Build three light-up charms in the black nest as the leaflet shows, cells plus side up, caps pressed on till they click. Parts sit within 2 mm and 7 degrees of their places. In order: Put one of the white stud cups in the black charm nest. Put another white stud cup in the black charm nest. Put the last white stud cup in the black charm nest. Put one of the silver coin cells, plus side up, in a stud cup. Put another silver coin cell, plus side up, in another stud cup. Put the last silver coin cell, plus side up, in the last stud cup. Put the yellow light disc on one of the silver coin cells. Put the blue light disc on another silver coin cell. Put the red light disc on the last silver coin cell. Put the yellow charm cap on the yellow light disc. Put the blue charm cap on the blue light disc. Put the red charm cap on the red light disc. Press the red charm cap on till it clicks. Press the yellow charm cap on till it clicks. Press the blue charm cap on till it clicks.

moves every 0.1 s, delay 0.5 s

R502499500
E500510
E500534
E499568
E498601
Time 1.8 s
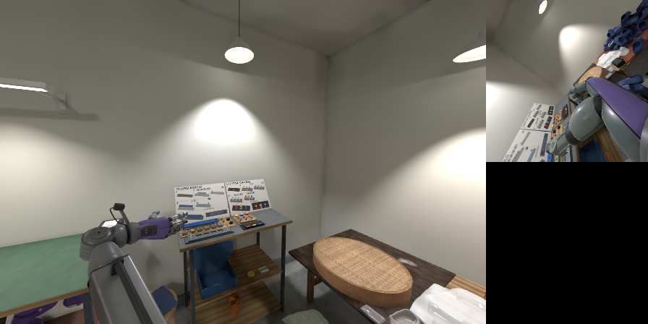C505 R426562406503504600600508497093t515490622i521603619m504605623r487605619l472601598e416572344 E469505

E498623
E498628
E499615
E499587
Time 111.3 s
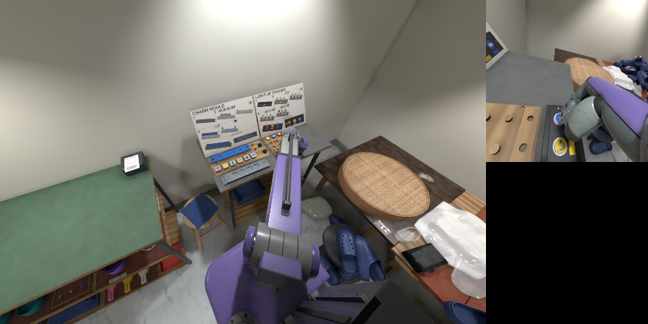C550 R588687439498594534600500507000t523546582i518551620m506537590r491532580l480533573e556637393 E469550

R458499533
R456500535
R459503533501500500500
R464507528
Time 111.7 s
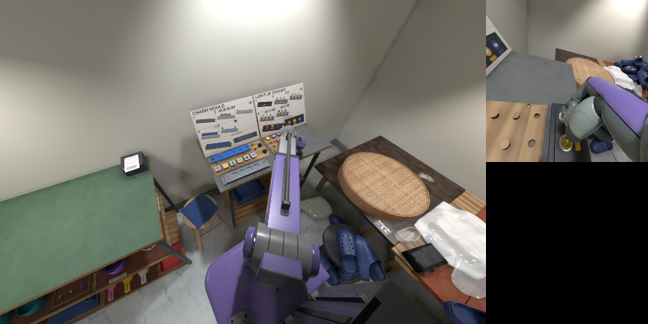C550 R584687443498594534600500507000t522545581i518550619m506537587r491531578l480532571e553637396 E469550

R472511522
R481514514
R490513508
R495509503
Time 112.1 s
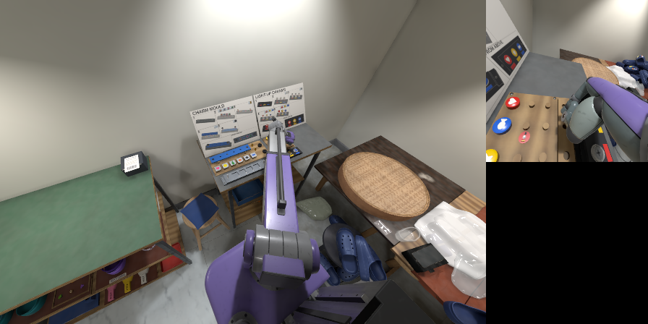C550 R570687454498594535600500506000t522545580i518550619m506537586r491531578l480532571e540638407 E469550

R499504500
hold
hold
hold
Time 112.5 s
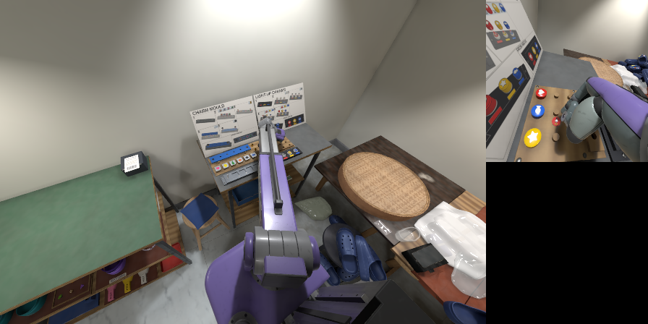C550 R558691464498594535600500506000t522545580i518550619m506537586r491531578l480532571e531641416 E469550

R500502500
R500506500
R500508500
R500507499
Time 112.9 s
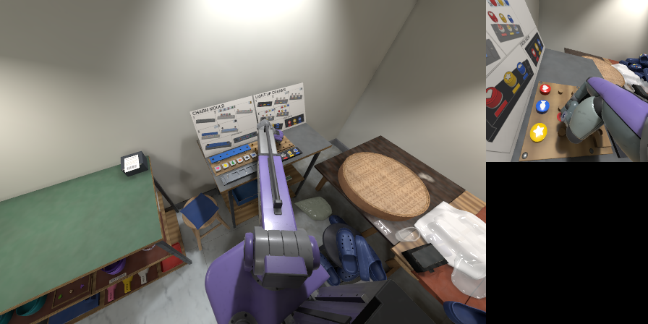C550 R557694464498594535600500506000t522545580i518550619m506537586r491531578l480532571e530644417 E469550

R500504499
R500502499
R500501498
R501500497
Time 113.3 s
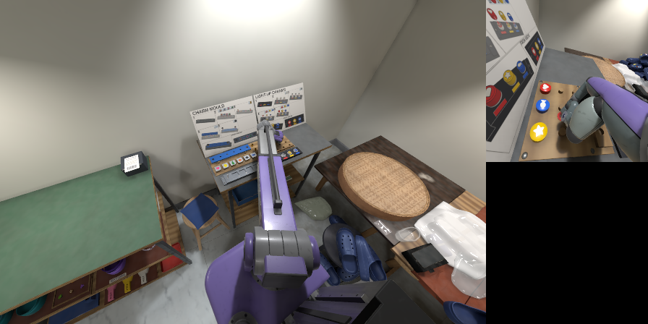C550 R557695464498594535600500506000t522545580i518550619m506537586r491531578l480532571e530645417 E469550

R501500496
R502500495
R502500494
R502499493
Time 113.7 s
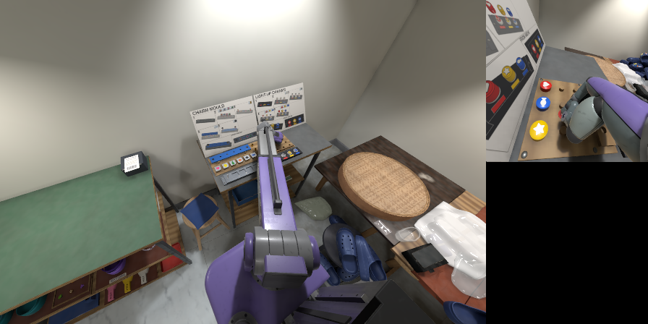C550 R557697464498594535600500506000t522545580i518550619m506537586r491531578l480532571e530647417 E469550

R502499493
R502499493
R501500495
R501500496
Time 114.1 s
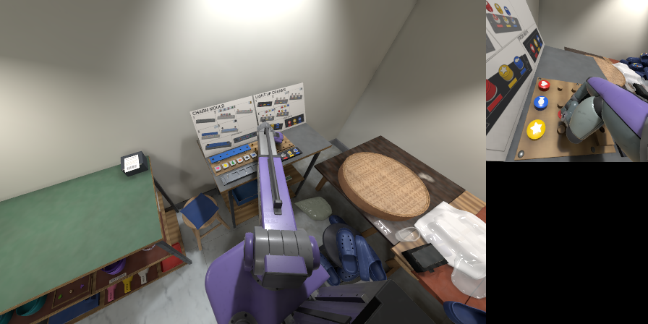C550 R558697463498594535600500506000t522545580i518549619m506537586r491531578l480532571e530647416 E469550

R500499498i500501500
R500498499
R500495500i499502500
R500491500
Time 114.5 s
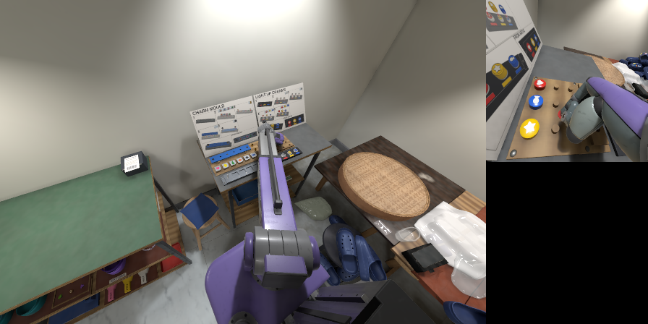C550 R558697461498594535600500506000t522545580i518549619m506537586r491531578l480532571e531647413 E469550

R500484499i499500500
R500480499i500499500
R500480499
R500482500
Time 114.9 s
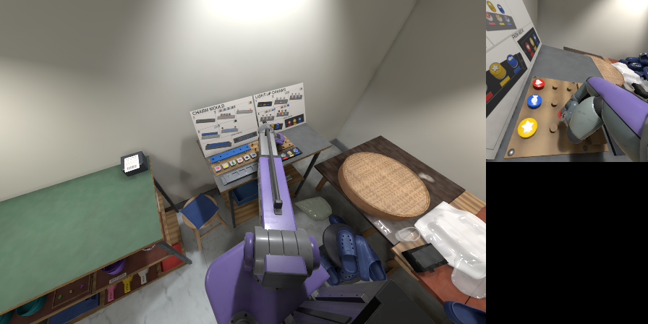C550 R558697460498594535600500506000t522545580i518550619m506537586r491531578l480532571e531647412 E469550

R500489499
R500495499
hold
hold
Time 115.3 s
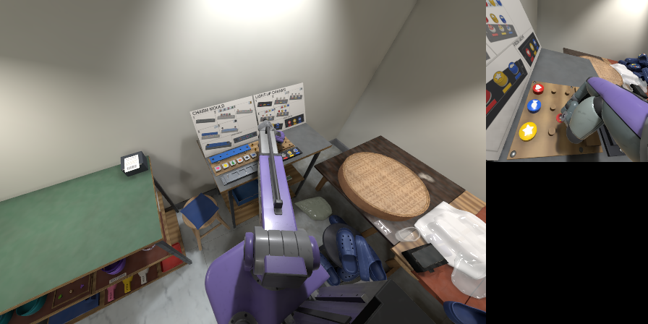C550 R558691460498594535600500506000t522545580i518550619m506537586r491531578l480532571e531642412 E469550

Rt499500502i499503501
Rt498498513i498516504
Rt496480535i498535504
Rt494458539i498542500l501500500
Rt495448528i500538496
Rt497465511l502500500
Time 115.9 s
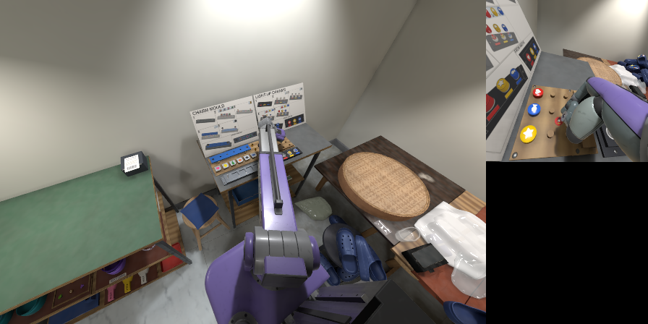C550 R558688460498594535600500506000t522545580i518550619m506537586r491531578l480532571e531639412 E469550

Rt499480501l501500500
hold
hold
R500499500500499500500t500503499i500497501
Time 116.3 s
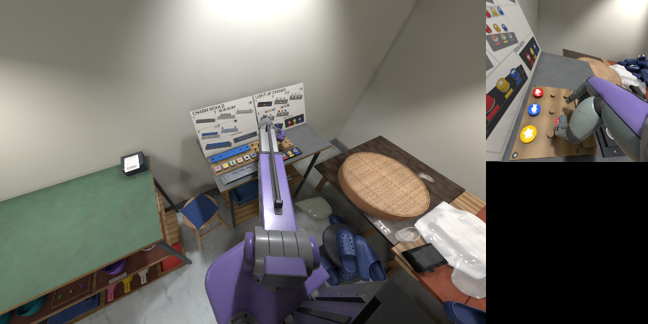C550 R558688460498594535600500506027t517520618i515587623m507537587r491531578l481532571e531639412 E469550

R500499500499499500500t500507500i499493502
R501499500498498499500t500510500i499490503
R501499500497497499500t500510500i499490502
R500499500496495499500t500510495i500489495
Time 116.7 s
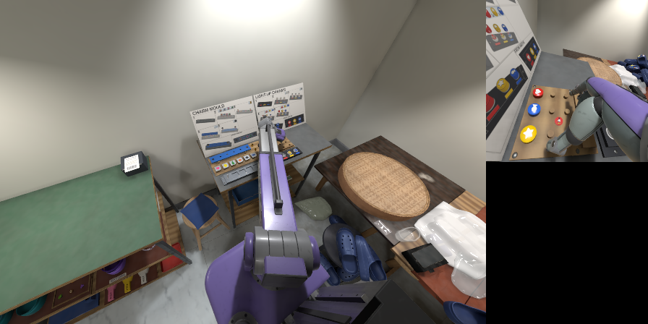C550 R558688460498594535600500506064t515491622i516603619m507537587r491531578l481532571e531639412 E469550

R500498500495494499500t500511488i500489489
R500498500494494498500t500510487i501490484
R500498500494494498500t501509489i502490488
R500499500494494498500t501509493i502490493
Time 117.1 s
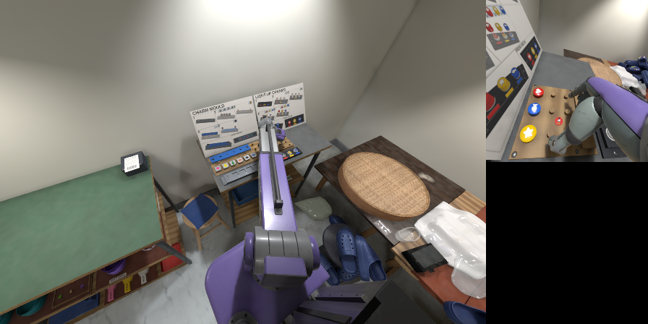C550 R558688460498594534600499508052t515499622i515595621m507537587r491531578l481532571e531638412 E469550

R500499500494494498500t501509495i501489498
R500499501494494498500t501510497i501494500
R500499501494494498500t501504498i501496500
R500499500494494498500t500504499i500498500
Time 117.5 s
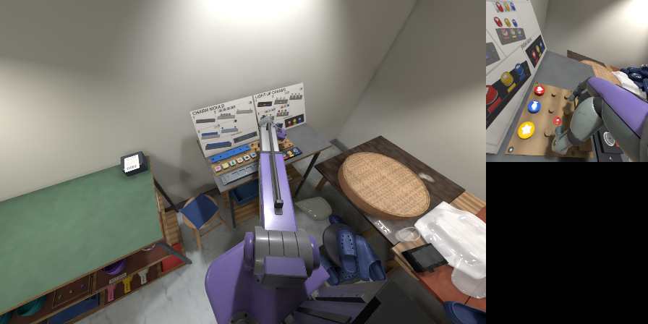C550 R558688460497596527599498516032t515512611i515581609m507537587r491531578l481532571e532638414 E469550

R500499500494494498500t500500499
R500499500494494498500t500503499i501494498m500499499r500500498l501500499
R500500501494494498500t500499500i500499500m499500500r500501500l501501500
R501501500494494498500t500501500i500499499r500500499
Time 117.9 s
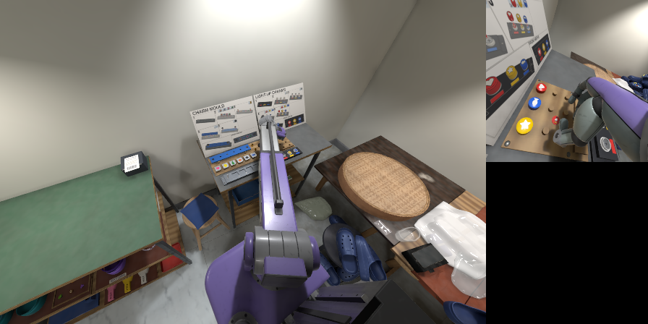C550 R558688460498598519597497524015t517523605i517570606m507537587r491531578l481532571e532637415 E469550

R500503500494495498500i499503501m500500501r500500501
R500507500495495498500
R500511500496496499500
R500514500497497499500
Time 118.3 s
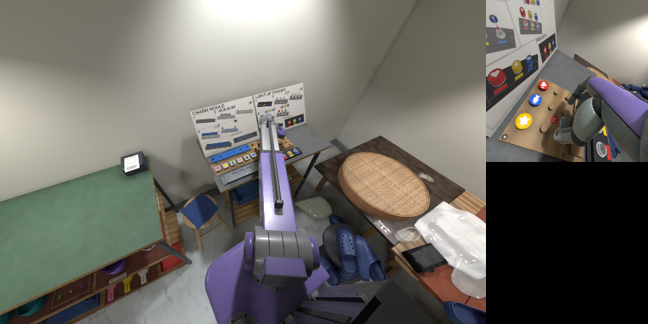C550 R558688460500599511595497531011t517526603i518567605m507536586r491531577l481532570e532636417 E469550

R500514500498498500500
R500511500
R500507499
hold
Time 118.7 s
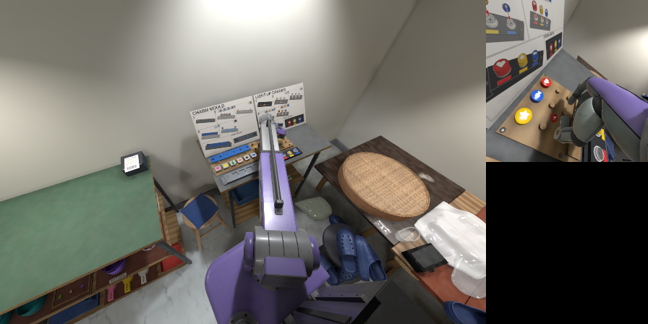C550 R559690460502600504592497538012t517526604i517569605m506536587r491532578l482533570e532637419 E469550

hold
hold
R500505499
R500511499
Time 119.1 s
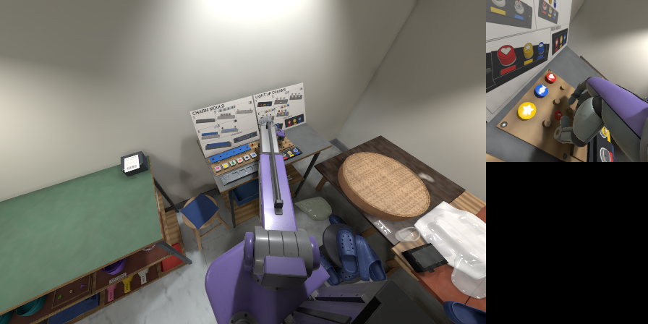C550 R559695460502600501591498541012t517526604i517569606m506536587r491532578l482533570e532641420 E469550

R500514499500500499500
R500512500
R500509500
R500506499
hold
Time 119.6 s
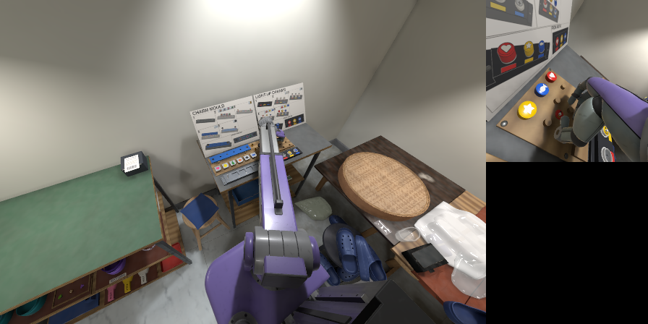C550 R558696460502600501591498540012t517526604i517569606m506536587r491532578l482533570e532642420 E469550

hold
hold
hold
R500501500
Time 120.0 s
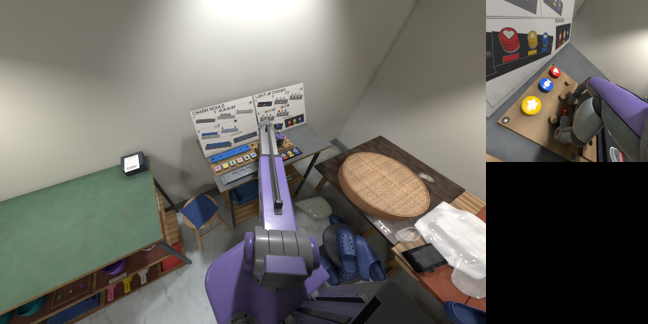C550 R559701460503600501591497540012t517526604i517569606m506536587r491532578l482533570e532647420 E469550

hold
R500502499
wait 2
Rt501503500i501497500
Rt501505500i501496500
hold
R500501500i500496500
Ri500496500
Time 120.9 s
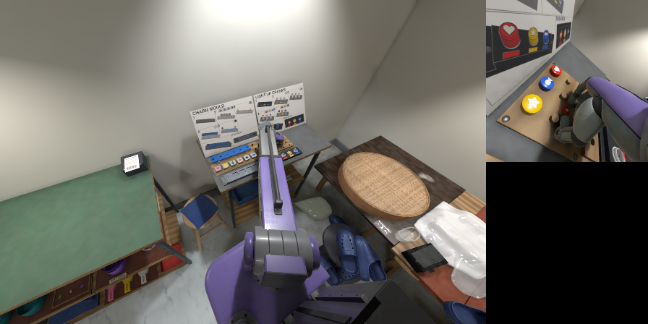C550 R559702460503600502591497541011t517526604i517569605m506536587r491532578l482533570e532648420 E469550

R500502500t500502501i500496500
Ri501496500
Rt500503501i501496500
Rt500503500i501496499
Rt500501500i499500500
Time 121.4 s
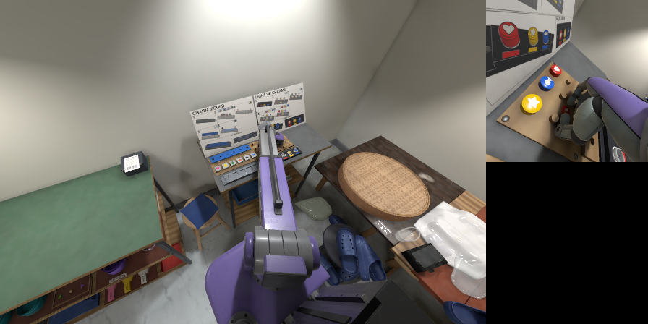C550 R559702460503600502591497540005t518531603i518565605m506536587r491532578l482533570e532648420 E469550

R501501500t500501499i500497499m500500498r500499498l501499499
Rt500502499i500497498m500498496r500499496l501499496
R501501499m500498496
Rm500498496r500499496l502499496
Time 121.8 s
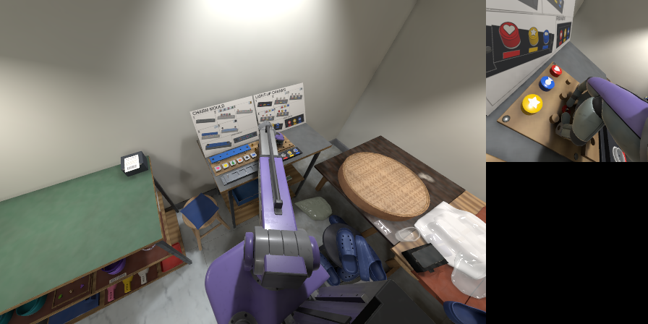C550 R559702460503600502591497540001t518533604i519561604m506536587r491532578l482533570e532648420 E469550

Rm500498496r500499496l501499496
Rm500498496r500499496
Rm500499496r500499496l501500497
Rr500499496
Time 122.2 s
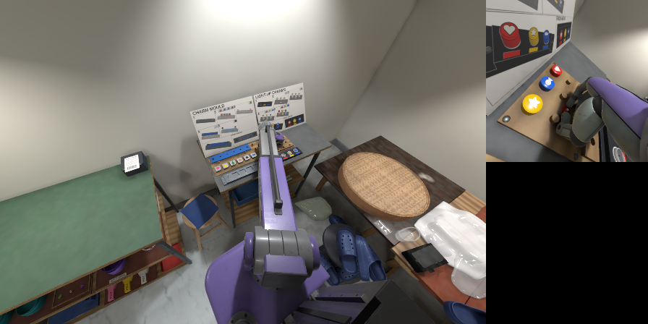C550 R559702460503600501591497541000t518533604i519561604m506536585r491531577l482532569e532648420 E469550

R500498500
R500494499m500500498r500500497
R501486499
R501480496
R503480489
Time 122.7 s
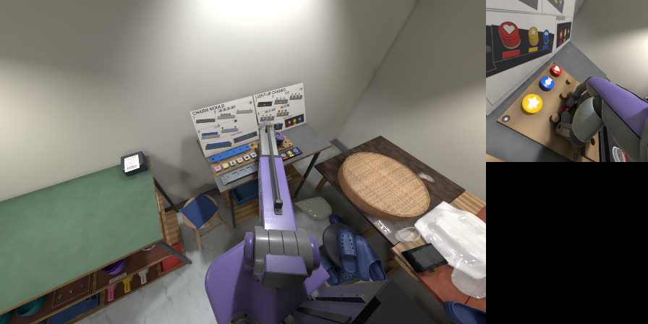C550 R559702460503600501591497541000t518534604i518561604m507533579r492530572l483531563e532648420 E469550

R505484480
R508490469
R510495460
R512498453
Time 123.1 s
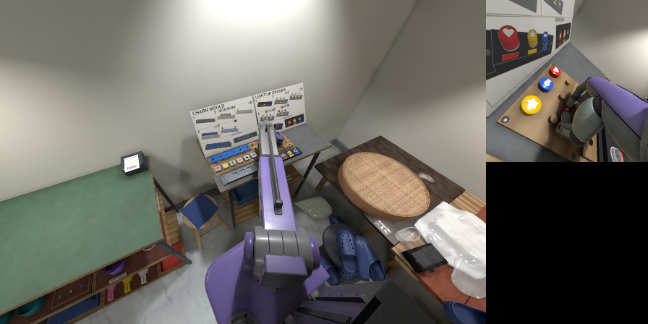C550 R559700460503600501591497541000t518534604i518561604m507533577r492529570l483531561e532646420 E469550

R513499451499500501500
R512500454
R510501461
R507502472
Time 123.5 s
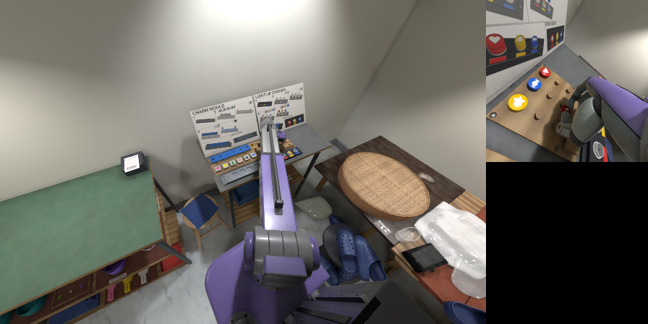C550 R560694454503600502591497541000t518534604i518561604m507533577r492529569l483531561e534641414 E469550

R504502482
R502502491
R501502496
hold
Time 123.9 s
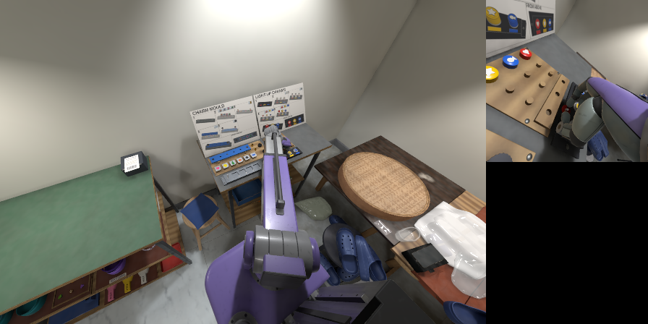C550 R565694437502600501591498541000t518534604i518561604m507533576r492529569l483531561e538640397 E469550

hold
hold
R500501500
R500502500
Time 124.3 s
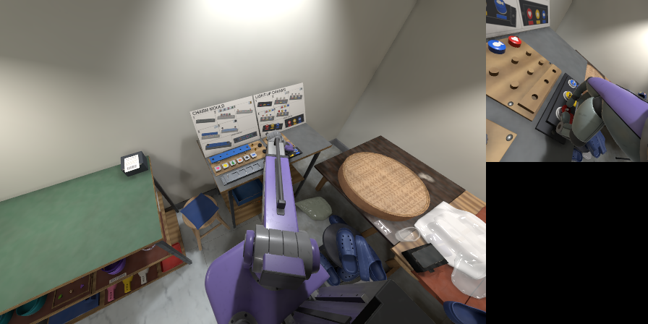C550 R567695429502600501591498541000t518534604i518561604m507533576r492529569l483531561e539640389 E469550

R500503500
R500503499
hold
R500501500t499501499i500497499m500500499
Ri500499500r500500499
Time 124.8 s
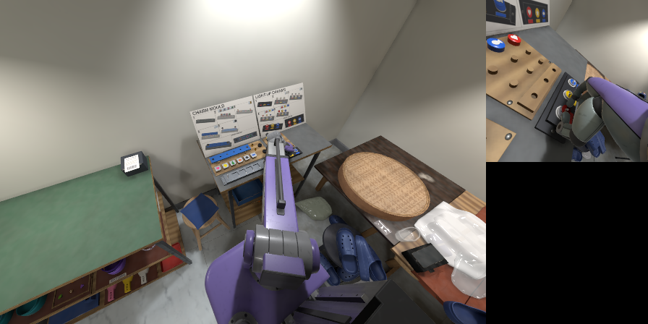C550 R567695428502600501591498541000t518534604i518561604m507533577r492529569l483531561e539641389 E469550

Rt500499500i500501500m500500501r500500501l501500500
Rm500500501r499500500l499500500
R500499499t501498500i500501500r500500499l499500500
Rt500496500i499504500m500501503r500501502l500500502
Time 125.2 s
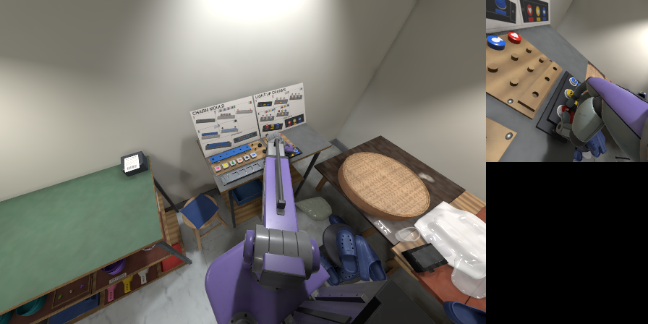C550 R567697428502600501591498541000t518534604i518561604m507533576r492529569l483531561e539642389 E469550

Rt500493501i499507501m500502505r500501503l500501504
Rt499494500i499507501m500502505r500500505l500502505
Rm500502505r500500505l500501506
Rr500501503
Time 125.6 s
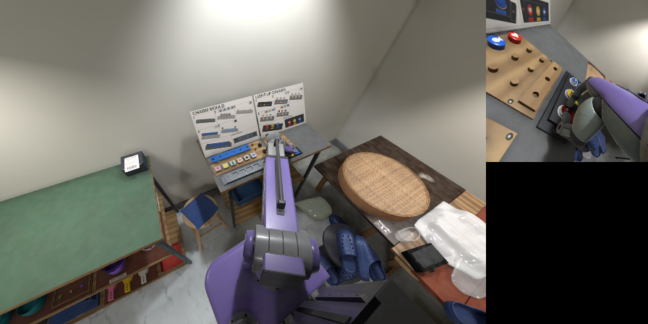C550 R567697428502600501591498541000t518533604i518562604m507533577r492529570l483531561e539642389 E469550

Rm499501503r500501502l500500504
Rm499501503r499501502
Rl500501502
hold
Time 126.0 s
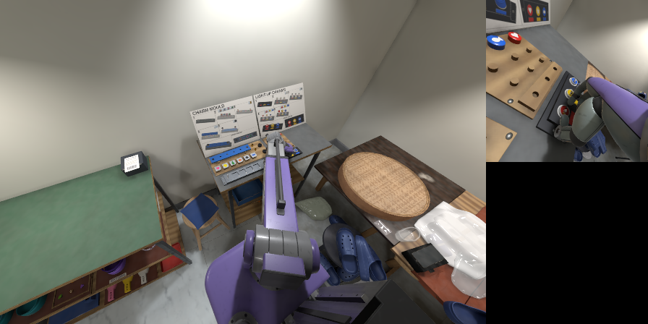C550 R567697428502600501591498541010t518527604i518568605m507534581r492530573l482531564e539642389 E469550

hold
R500496500l500500501
R500491500
R500486500
R500483499
R500485499
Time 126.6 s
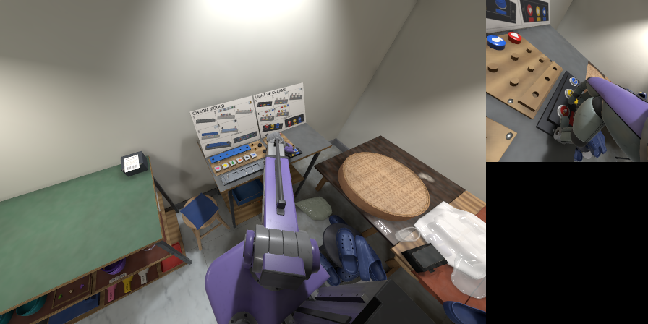C550 R567697428502600501591498541013t517526604i517570605m506536586r491531578l482532570e539642389 E469550

R500488499
R500493500
hold
hold
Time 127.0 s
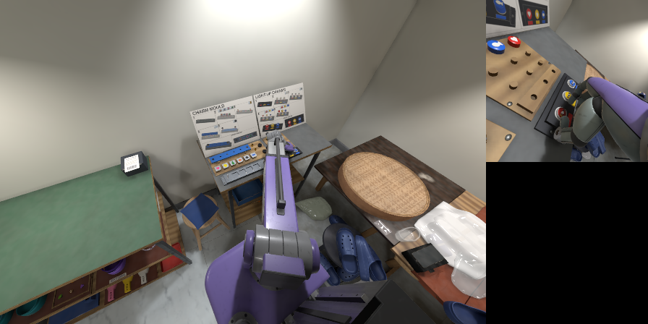C550 R567693428502600501591498541013t517526604i517570605m506536586r491531579l481532570e539640389 E469550

hold
Rt500499501i499501502
Rt501494507i498508509
Rt501483515i498521514
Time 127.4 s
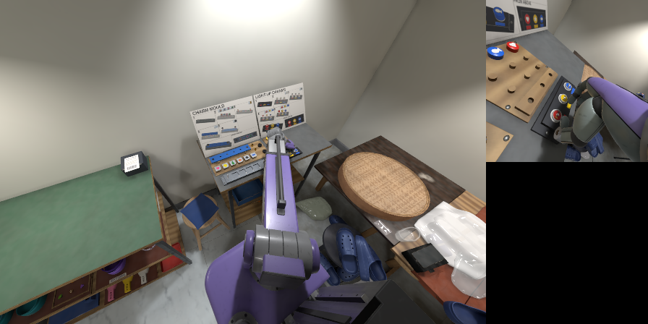C550 R567689428502600501591498541013t517526604i517570605m506536586r491531579l481532570e539636389 E469550

Rt500473516i498527511
Rt497471511i500523505
Rt499481504
Rt500490501i501506499
Rt501496500
Rt499498500
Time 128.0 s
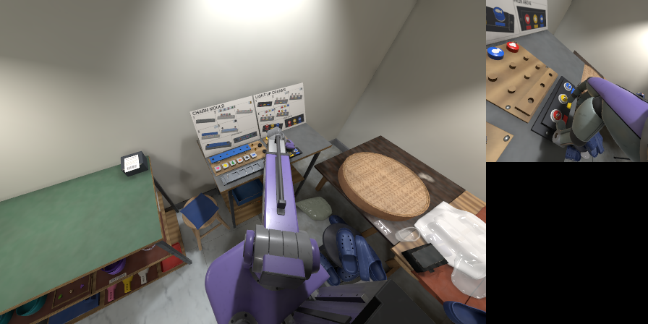C550 R567689428502600501591498541030t518515615i515584617m506536586r491531579l481532570e539636389 E469550

R499499500t498504500i500497501
R499498500t498508500i499493502
R498497504501501500500t499511500i500491503
R496496509502503501500t500511500i500490503
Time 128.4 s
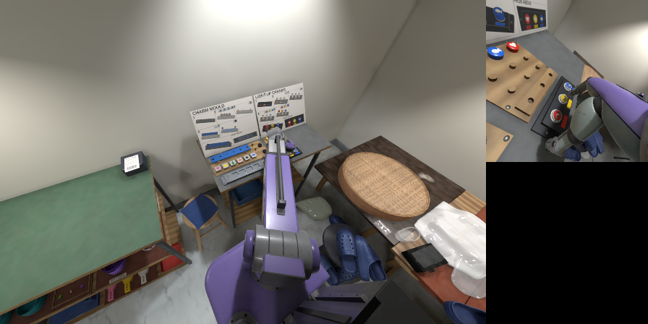C550 R567689428502600501591498541063t517491622i516602619m506536586r491531579l481532570e539636389 E469550

R491496516504504501500t500510500i500489502
R487496523506506502500t500511500i500489502
R484497529507507502500t500509500i500489501
R483498533508508502500t500507500i500489501
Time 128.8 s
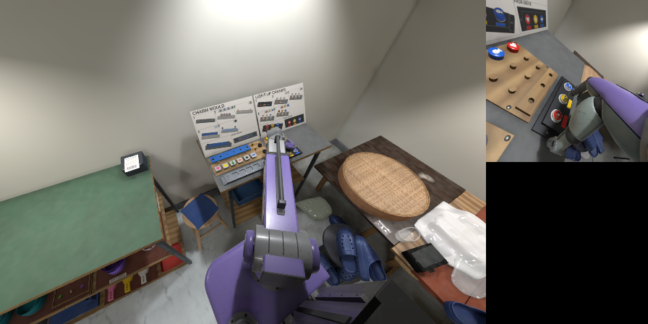C550 R567689429502600501591498541056t515496622i515598620m506536586r491531579l481532570e539636389 E469550

R483499534508508502500t500506500i500495500
R482500535509508502500t500505500i500497500
R482500535509508503500t500505500i500501500
R481500535509508503500t500505500
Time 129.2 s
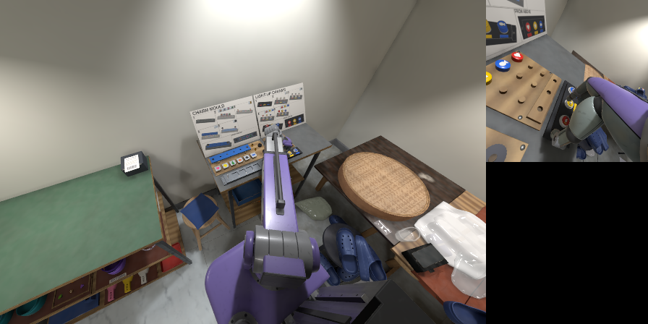C550 R563688435500600506594498535037t515509622i515585623m506536586r491531579l481532570e536635393 E469550

R482499534509508503500t500501500i499500500
R482500534509508502500t500501500i499501500
R484501531508508502500t500501500i500497500
R486504528507507502500t500501499i500504500
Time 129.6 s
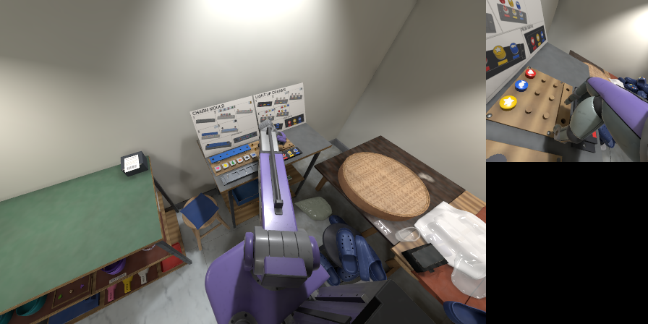C550 R556688449499599516597497524026t515516622i516578623m506536586r491531579l481532570e531636404 E469550

R489507521505505502500t500506499i500499500m501499497r501499497l501500498
R492510514504503501500t500501500i500504500m500500501r500500499l501500500
R496510507i500499500m500500501
R499508502i500501500
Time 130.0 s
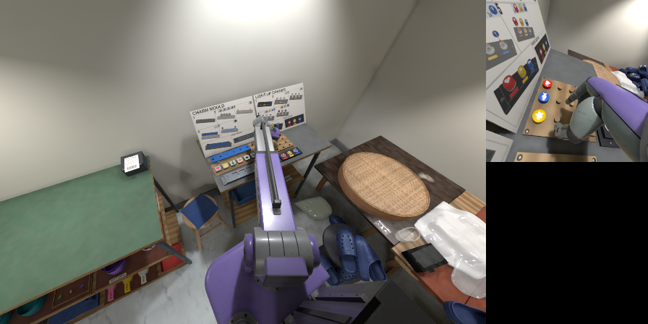C550 R549688462498596527599498513024t515519622i515579623m506536586r491531579l481532570e524638415 E469550

R500504500t500499500i500496500
Ri499500500
hold
Ri500501500
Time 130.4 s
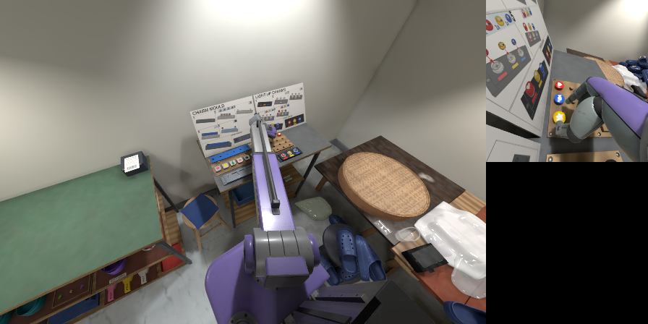C550 R545691470498594534600500507021t515522622i515580623m506536586r491531577l482532569e520641423 E469550

hold
Ri500496500
Rt500503499i500502500m500500499
Rt500506499i500499500m500498496r500499496l501500497
R500501499t500499500i500504500m500501500r501500500l500501501
R500505499i500499500m500500501r500500501
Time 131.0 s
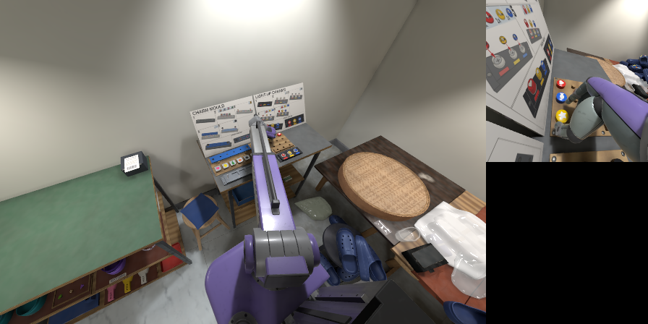C550 R545693471498594534600499507022t515521622i515578623m506536587r491531578l482532570e520643424 E469550

R500508499i500501500m500501502r500501501
R500508500i500497500
R500507500i500501500
R500505499
Ri500501500
Ri500499500
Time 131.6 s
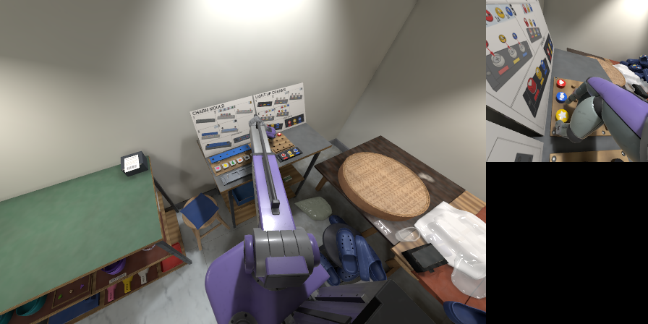C550 R545694471498594534600499507021t515522622i515580623m506536586r492531578l482532569e520644423 E469550

R500500499t500502500i500501500
Rt500504500i500501500
Ri500501500
Rt500504500
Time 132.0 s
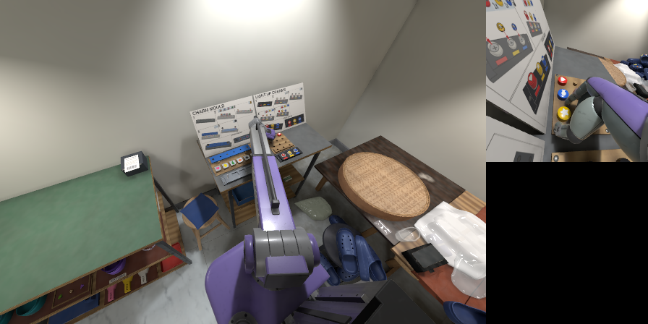C550 R545697471498594534600499507023t515520622i515579623m506536587r491532578l482533570e519646424 E469550

Rt500503500
Rt500503500
Rt500503500
Rt499503500
Rt499503500i499505500
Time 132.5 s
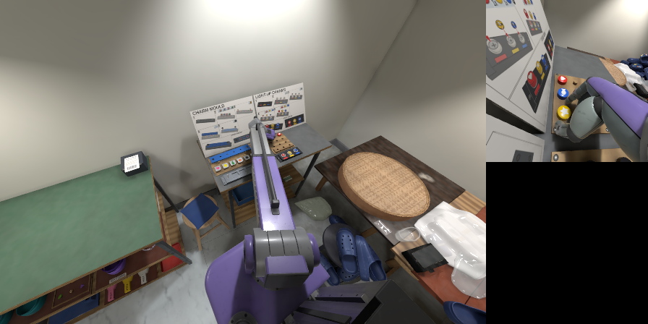C550 R545697471498594534600500507019t515524622i515580623m506536587r491532578l482533570e519647424 E469550

Rt499504500
hold
Rt499504500
Rt499504500
hold
Rt499504500
Rt500504500
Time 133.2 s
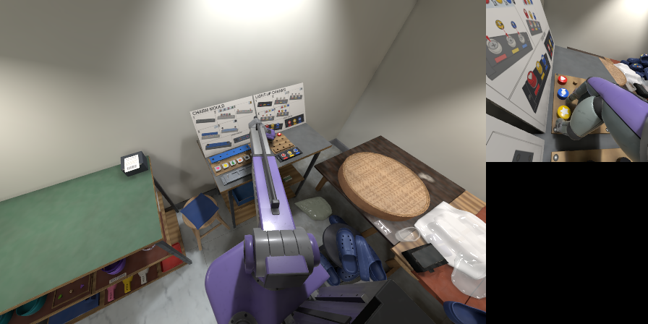C550 R545697471498594534600500507017t516528622i515583623m506536587r491532578l482533570e519647424 E469550

hold
Rt499504500
Rt499503500
hold
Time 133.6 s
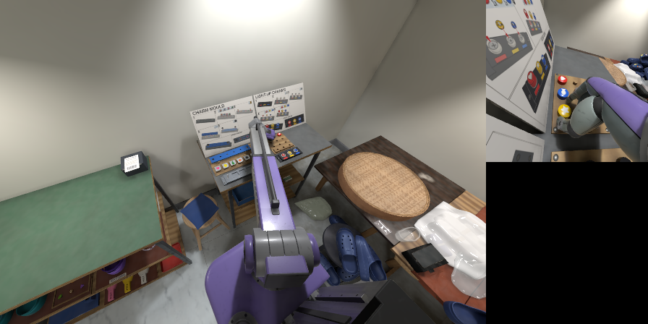C550 R545697471498594534600500507014t515531622i515585623m506536587r491532578l482533570e519646424 E469550

Rt499503499
Rt499504499
hold
hold
